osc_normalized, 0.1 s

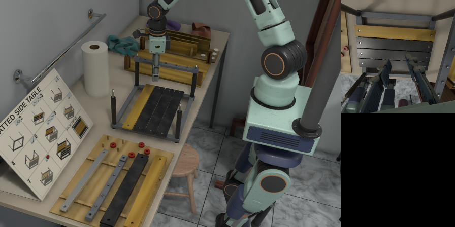R 489 -164 195, 0 0 -100, 33 -94 0, 39. Camera 135 1094 1049, 17 -76 -63, -96 -27 7

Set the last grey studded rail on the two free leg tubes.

[0.004, 0.140, -0.021, 0.007, -0.007, 0.092, 0.43]
